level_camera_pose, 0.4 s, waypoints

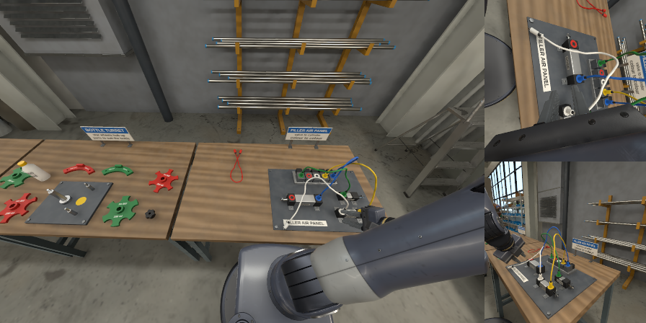R 400 615 239, -39 74 55, -10 -63 77, 26. Base. Head 4 50. Camera 767, 0 76 64, 100 0 0
R600654310461574555490437577026 B500500500 E500500

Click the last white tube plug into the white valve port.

R591651310457580541438441551026
